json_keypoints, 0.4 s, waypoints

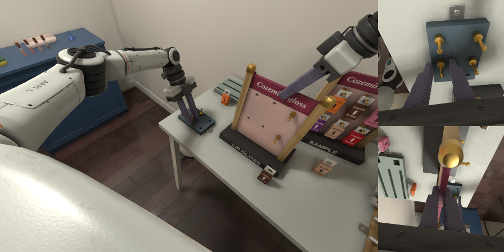R 592 -26 271, 13 40 -91, -95 30 0, 9. L 580 255 40, -10 -42 -90, 98 -22 0, 32. Base. Head 28 49. Camera 139 37 558, 58 31 -75, 47 -88 0
{"right": {"points": [576.6, -74.7, 379.4, 605.7, -30.7, 270.6, 578.1, -21.9, 270.6]}, "left": {"points": [591.6, 305.3, 148.0, 605.2, 249.7, 39.4, 554.9, 260.8, 39.6]}, "base": [0.0, 0.0, 0.000], "head": [0.488, 0.854]}

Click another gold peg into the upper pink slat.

{"right": {"points": [576.4, -74.5, 379.3, 601.4, -29.2, 270.6, 582.0, -23.1, 270.6]}, "left": {"points": [591.3, 304.6, 147.2, 590.2, 252.7, 38.5, 570.6, 257.0, 38.5]}, "base": [0.1, -0.1, 0.000]}
